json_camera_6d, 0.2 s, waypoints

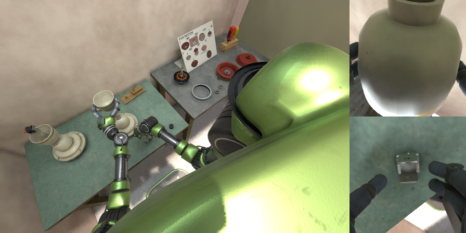R -207 148 924, 0 49 87, 100 7 -4, 48, tips 0 -33 146, 12 32 147, -12 32 147. L -380 -80 731, -15 -96 22, -99 14 -8, 99, tips 0 58 146, 12 -58 147, -12 -58 147. Base. Camera 951, 0 -49 -87
{"right": {"position": [-0.207, 0.148, 0.924], "rotation": [0.085, -0.870, 0.486, 0.996, 0.074, -0.042], "gripper": 0.048, "thumb": [0.000, -0.033, 0.146], "index": [0.012, 0.032, 0.147], "middle": [-0.012, 0.032, 0.147]}, "left": {"position": [-0.380, -0.080, 0.731], "rotation": [-0.043, 0.233, 0.972, -0.988, 0.137, -0.076], "gripper": 0.099, "thumb": [0.000, 0.058, 0.146], "index": [0.012, -0.058, 0.147], "middle": [-0.012, -0.058, 0.147]}, "base": [0.000, 0.000, 0.000]}

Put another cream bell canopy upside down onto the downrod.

{"right": {"position": [-0.206, 0.148, 0.924], "rotation": [0.085, -0.870, 0.486, 0.996, 0.074, -0.042], "gripper": 0.048, "thumb": [0.000, -0.034, 0.146], "index": [0.012, 0.032, 0.147], "middle": [-0.012, 0.032, 0.147]}, "left": {"position": [-0.379, -0.035, 0.812], "rotation": [-0.053, 0.233, 0.971, -0.988, 0.131, -0.085], "gripper": 0.084, "thumb": [0.000, 0.050, 0.147], "index": [0.012, -0.051, 0.148], "middle": [-0.012, -0.049, 0.148]}, "base": [0.001, 0.000, 0.000]}
